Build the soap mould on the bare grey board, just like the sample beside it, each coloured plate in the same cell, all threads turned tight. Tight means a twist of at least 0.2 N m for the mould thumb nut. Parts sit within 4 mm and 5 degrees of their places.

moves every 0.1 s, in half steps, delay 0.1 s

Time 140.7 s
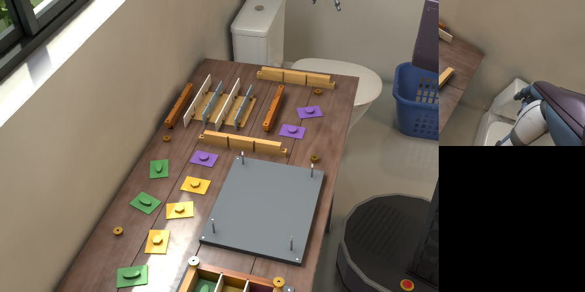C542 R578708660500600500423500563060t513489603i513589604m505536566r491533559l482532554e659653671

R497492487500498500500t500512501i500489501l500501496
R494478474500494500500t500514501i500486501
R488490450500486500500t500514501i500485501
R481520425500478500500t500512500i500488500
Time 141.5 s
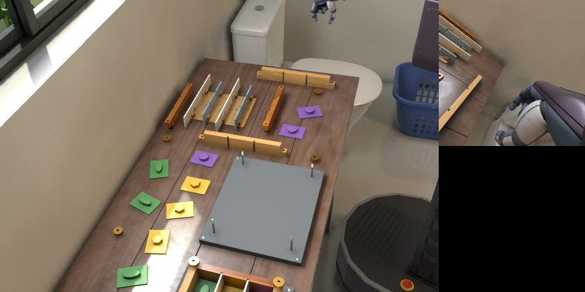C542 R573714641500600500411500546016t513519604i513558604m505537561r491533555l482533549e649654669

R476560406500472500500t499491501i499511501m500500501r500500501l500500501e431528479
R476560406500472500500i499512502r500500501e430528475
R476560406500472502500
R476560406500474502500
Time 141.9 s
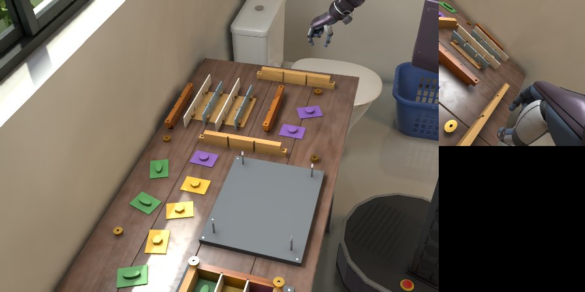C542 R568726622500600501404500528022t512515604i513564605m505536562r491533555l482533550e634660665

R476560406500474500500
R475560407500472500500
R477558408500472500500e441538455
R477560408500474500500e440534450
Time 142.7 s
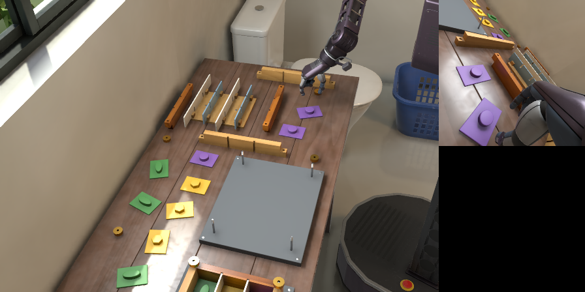C542 R558752586500600500400500490027t512512604i513567605m505537562r491534555l482533550e608682644

R496544484500496500500e492520484
R499522494
hold
hold
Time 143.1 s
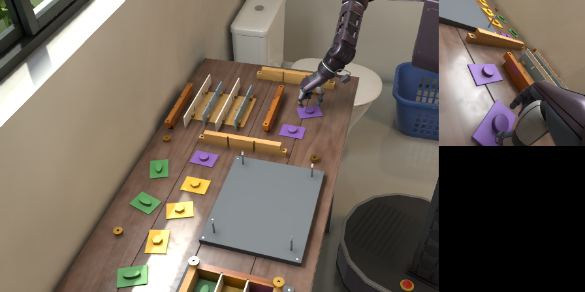C542 R557757584500600500401500489027t512512604i513567605m505537562r491534555l482533550e607685642

hold
R500514502
R500526502e509526504
R500528500e511532505
R500522500500502502500e510526502
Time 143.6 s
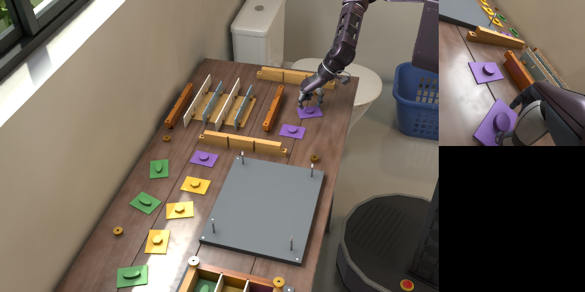C542 R557759584500600500401500489027t512512604i513567605m505537562r491534555l482533550e607688642

Re504510501
R500506498
hold
hold
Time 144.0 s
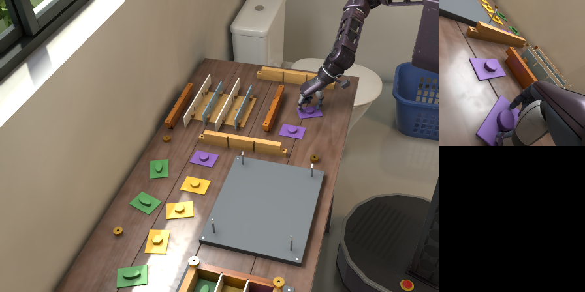C542 R557762584500600500401500489027t512512604i513567605m505537562r491534555l482533550e609693642

hold
hold
hold
R501504496
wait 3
Rt500506500i500495500
hold
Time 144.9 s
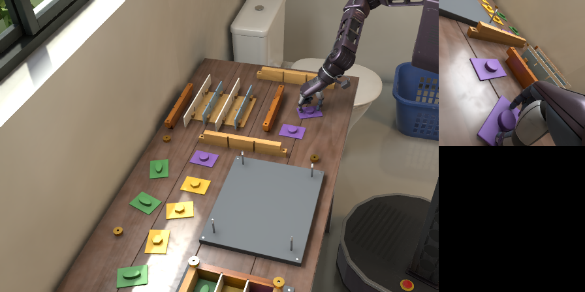C542 R557762584500600500401500489027t512512604i513567605m505537562r491534555l482533550e609693642

Ri500495500
Rt500504500i500495500
Rt500504500i500495500
Rt500504500i500495500
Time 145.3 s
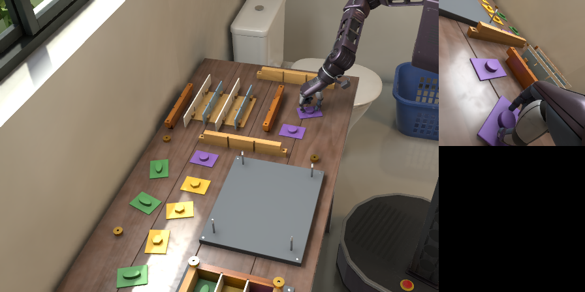C542 R557762584500600500401500489017t512518604i513560605m505537562r491534555l482533550e609693642

Rt500504500i500494500
Rt500502499i500497499
Rt501507498i501493498m500500499r500500498l501500499
Rt501509498i501491498m500500497l501500498
Ri501491498r500500497
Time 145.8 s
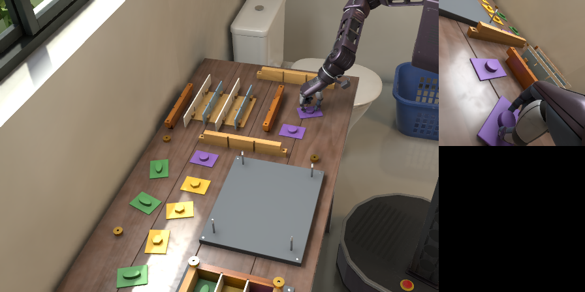C542 R557762584500600500401500489014t512520604i513557605m505537562r491534555l482533550e609693642

Rt501510498i501491498m500500497l501500498
Ri501490498m500500497r500500498l500500498
Rr500500498l500500498
Rt501511498i501490497m500500497r500500498l500500498
R500498498r500500498
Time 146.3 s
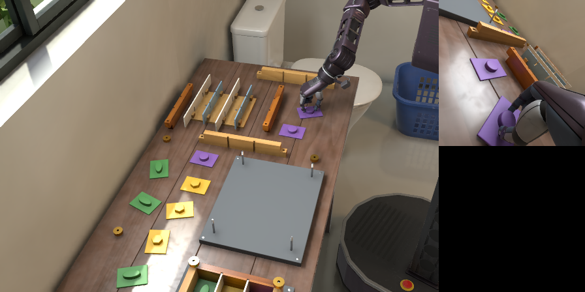C542 R557762584500600500401500489014t512520604i513557606m505537557r492533552l482533547e609693642

R500480498m500500498r500500498l500501498
R500456498m500500498r500501498
R498426500
R500408500e495420513
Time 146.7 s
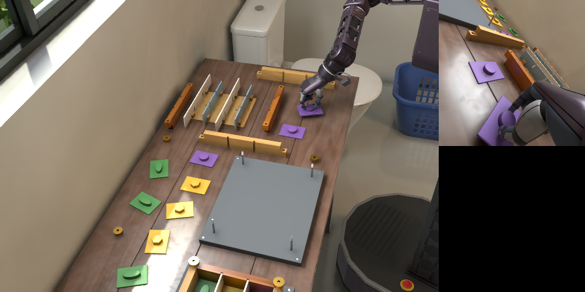C542 R557756584500600500401500489013t513521604i512557605m505537554r492534549l482534544e609687644

R500408498m500501499r500501499l500501499
R500422498
R500454498
hold
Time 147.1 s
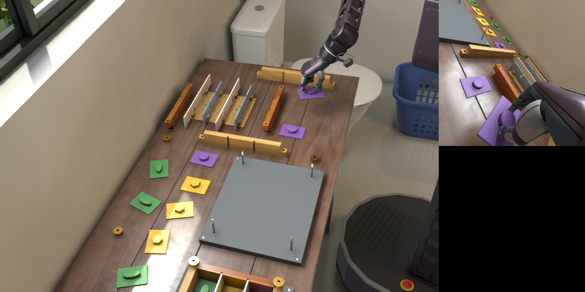C542 R557741584499600500401499490014t513521604i512557605m505537553r492535548l482535543e608677645

Rr500501499
hold
hold
B501502502
B502506510
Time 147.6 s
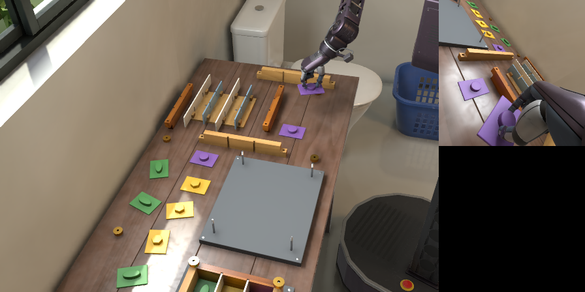C542 R557738584500600500401500489014t513521604i512557605m505538553r492536547l482535543e608675646

B504514520
B506522532
B508530542
B509536552
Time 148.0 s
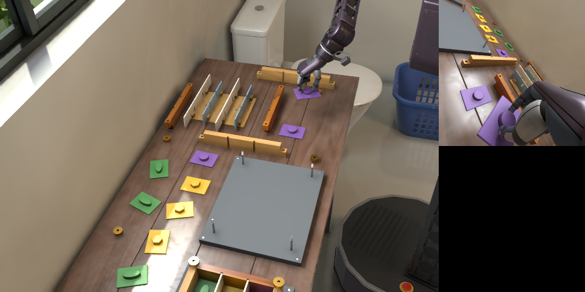C542 R552738576499600499401499484014t513521604i512557605m505538553r492536547l482535543e599676640

Rt500511497 B511542561
B512546567
B512551574
B512554578
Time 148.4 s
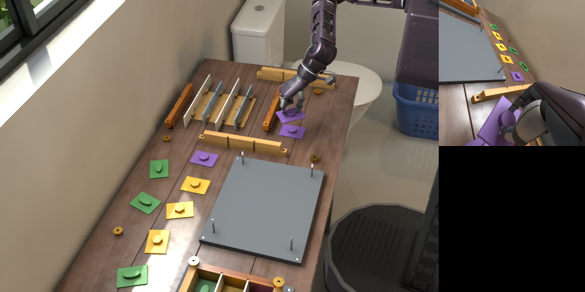C542 R536738547500600499405499468014t512521604i512557605m505538553r492536547l482535543e572676618

B513556582
B514558584
B513558584
B513556581
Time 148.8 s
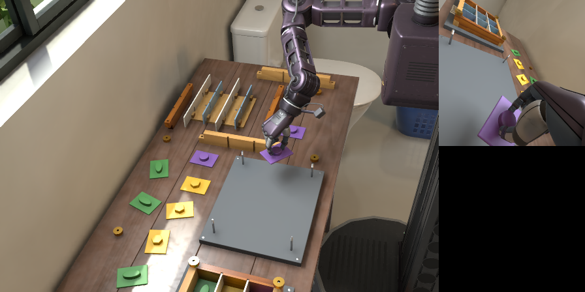C542 R522738504500600499415500447014t512521604i512557605m505538553r492536547l482535543e541676582

B513555580
B513552574
B511547568
B510543562
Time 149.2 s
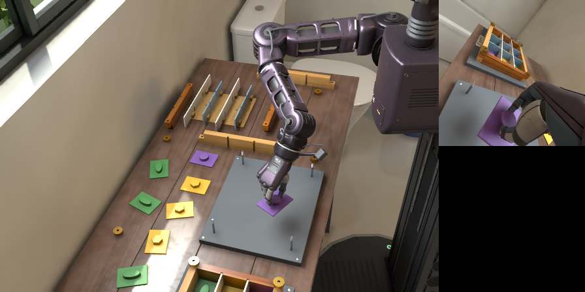C542 R519739460500600500429500429014t512521604i512557605m505538553r492536547l482535543e520675540

B509536553
B508530543
B506522533
B505515523
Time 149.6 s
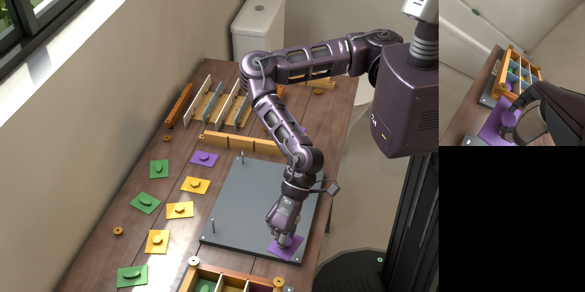C542 R523739429500600500442500419014t512521604i512557605m505538553r492536547l482535543e511675509

B503507512
hold
hold
hold
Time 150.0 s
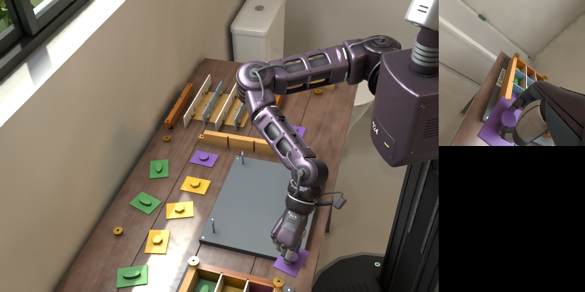C542 R525739421500600500445500416014t512521604i512557605m505538553r492536547l482535543e510675500

hold
hold
R499482506500498500500
R493466519500496500500
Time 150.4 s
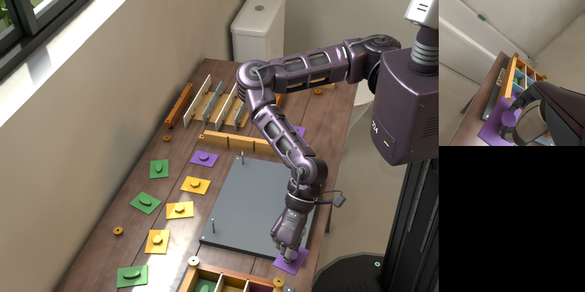C542 R525738422500600500445500416014t512521604i512557605m505538553r492536547l482535543e510675501

R479482551500492500500
R464514580500486500500
R456538596500482500500e496496610
R454546602500480500500
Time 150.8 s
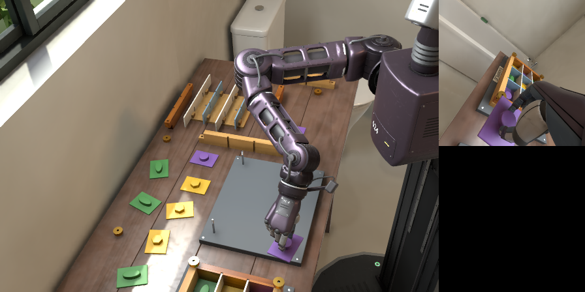C542 R521736431500600499450500414014t512521604i512557605m505538553r492536547l482535543e508673512

R455548600500480500500
R458550597502482500500
R460552587502484500500
R468550570502488500500e515492557
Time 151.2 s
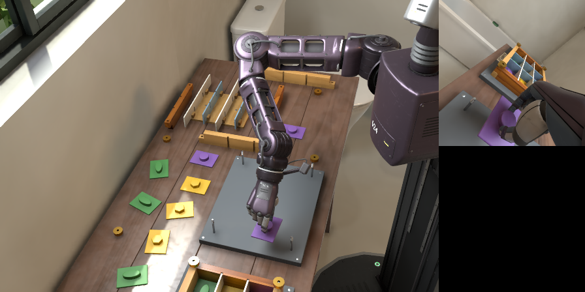C542 R512745451500600499462499408014t512521604i512557605m505538553r492536547l482535543e510674533

R479544544500492500500
R491536520
R499528506
R500518500502500500500
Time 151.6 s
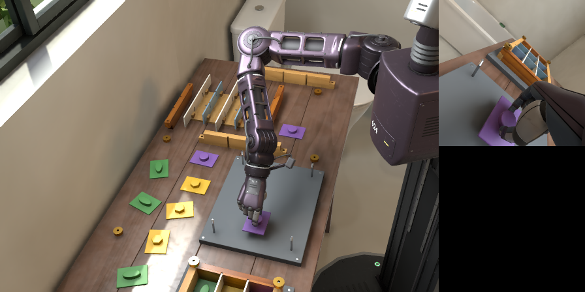C542 R507753461500600499468500405014t512521604i512557605m505538553r492536547l482535543e513676541

R502510499
R502508499
hold
hold
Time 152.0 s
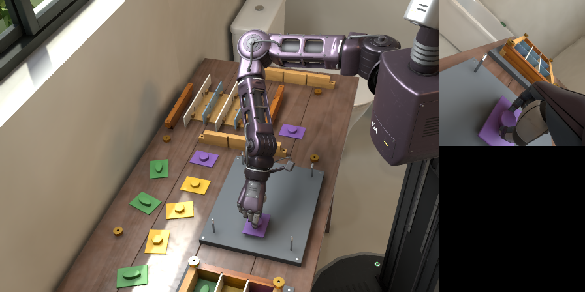C542 R507756462500600500468500405014t512521604i512557605m505538553r492536547l482535543e513678541

hold
R502506499498500500500
R502512499
R502514499
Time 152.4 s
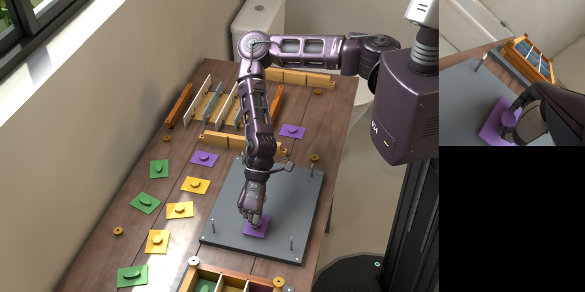C542 R507757462501600499468500405014t512521604i512557605m505538553r492536547l482535543e513678541

R502510499
R502506499
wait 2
Rt500505499i501494499
Rt500499500i500499500
Rt500498500i500502500
Rt500496500i500504500
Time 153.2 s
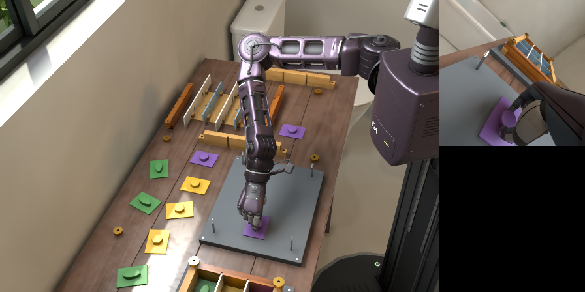C542 R507758462501600499468499405016t512519604i512558605m505538553r492536547l482535543e513680541

Rt500492500i500509500m500499502r500500501l500500501
Rt501491500i501510500m500500505r500497503l501498503
Rt501491500i500509500m500500505r500498505l500499503
Rt501494500m500500505r500499503l501498503
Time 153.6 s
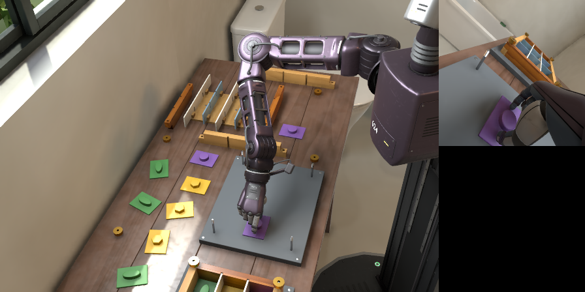C542 R507758462501600499468499405029t512511604i513568605m505537557r492533550l482534546e513680541

Rt501496500i500499500m500500504r500500502l501498503
Rt500501500i500499500m500499504r500500504l500499504
Rt501509500i501494500m500500502r500500503l500500502
Rt501514499i501490499m500500498r500501500l500501499
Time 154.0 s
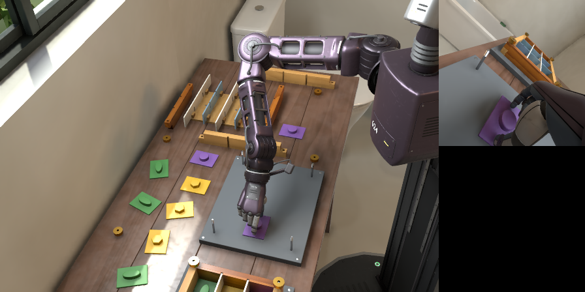C542 R507758462501600499468499405031t513509604i512569605m505537562r492533554l482532549e513680541

R500488500500502500500t501513499i501490499m500500497r500500497
R497464503500504500500t499496500i499503500m500500501r500500501l500500501
R486452525500516500500t499492501i499507501
R471464559500532500500
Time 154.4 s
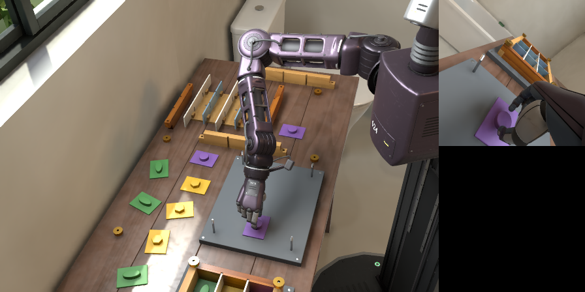C542 R506752464501600499464499407023t513515604i513565605m505537561r492534554l482533549e514676544

R456482588500546500500e538486581
R449496599500552500500e544498581
R447502596500554500500e544498573
R447506596502556500500
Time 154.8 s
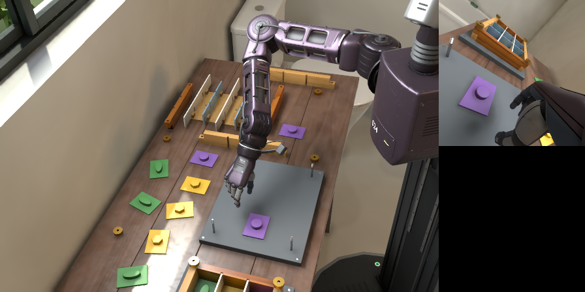C542 R498750480501600499439499421027t513512605i512567606m505537562r492534555l482533550e519675556

R447506596502556500500
R449506599502554500500
R449504599502554500500
R447504600502554500500
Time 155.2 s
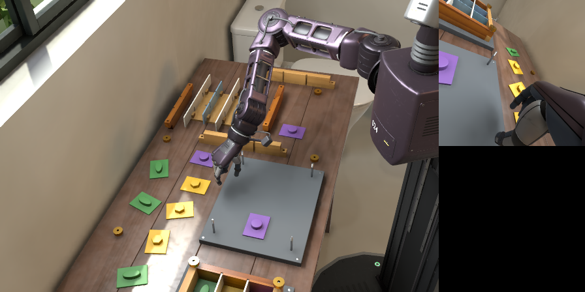C542 R486751502500600499411500454028t513512605i512567606m505537562r492534555l482533550e530678569

R447504596502554500500e526492527
R447504596502554500500
R448506594502554500500
R450512595502554500500
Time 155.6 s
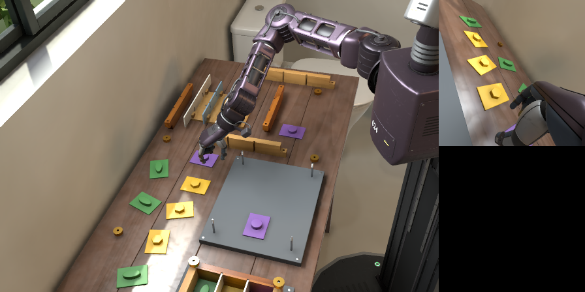C542 R477751520500600499401500484028t513512605i512567606m505537562r492534555l482533550e534677573

R458522578502544500500
R474536547502526500500
R489538520500512500500
hold
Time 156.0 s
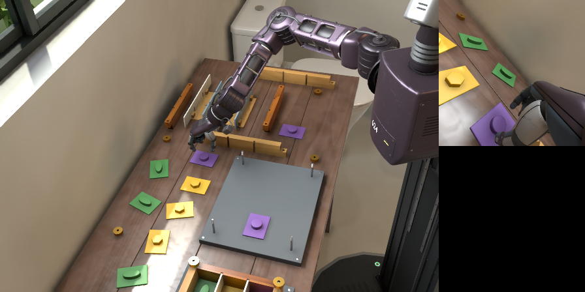C542 R469756533500600500401500510028t513512605i512567606m505537562r492534555l482533550e535679573

hold
R502502499
R502502499
R502504499
R503512497501500502500
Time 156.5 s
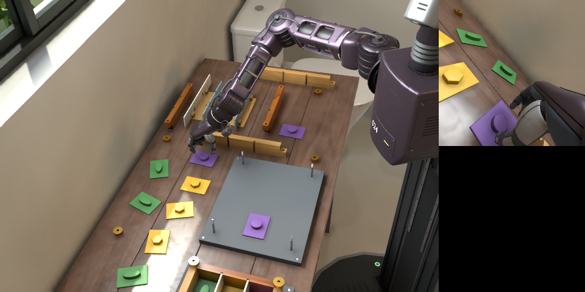C542 R469758534500600500401500511028t513512605i512567606m505537562r492534555l482533550e534681573

R503520495e493498494
R503522495e493498494
R501518496e497500497
hold
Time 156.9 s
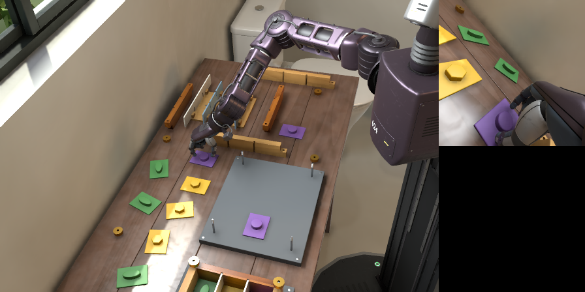C542 R470761533499600500401499511028t513512605i512567606m505537562r492534555l482533550e533681572

hold
hold
Rt500506500i500495500
hold
Rt500506500i500495500
